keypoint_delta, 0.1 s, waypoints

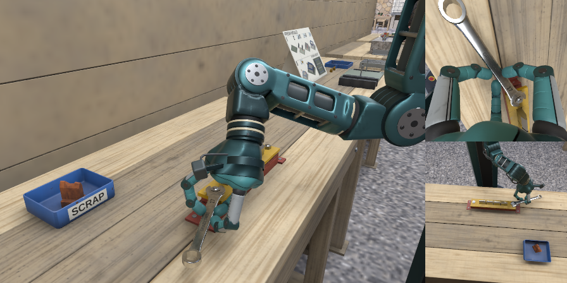R -1 343 454, -35 94 1, -27 -12 96, 18, tips 0 -16 135, 18 10 138, -13 7 134. Base. Camera 389, 0 40 92, 100 -1 0

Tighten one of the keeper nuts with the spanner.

R491500497494498524506502497t500501499i493496496m502499499 B500500500
